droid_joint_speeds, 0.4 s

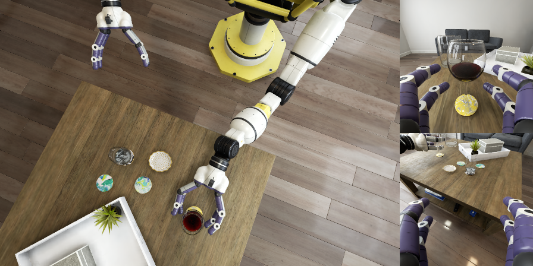R joints 17 63 26 132 -104 73 -86, 711 -529 613, 75 32 -58, 44 -90 7, 202, tips 29 -117 235, 29 116 235, -29 116 235, -29 -116 235. L joints 70 -10 -20 59 -22 -37 121, 1256 51 581, 99 -8 -14, -9 -100 0, 145, tips 29 86 235, 29 -85 235, -29 -64 236, -29 64 236. Torso joints 130. Camera 1098 26 1592, -19 -8 -98, -35 94 -1

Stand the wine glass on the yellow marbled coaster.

[0.00, 0.00, 0.00, 0.00, 0.00, 0.00, 0.00, 0.00, 0.000, 0.000, 0.000, 0.000, 0.000, 0.000, 0.000, 0.000, 0.000, 0.000, 0.000, 0.000, -0.04, 0.01, 0.00, 0.09, 0.01, -0.04, -0.03, 0.37, 0.000, -0.023, 0.000, 0.000, 0.024, 0.000, 0.000, 0.000, 0.000, 0.000, 0.000, 0.000, 0.000]
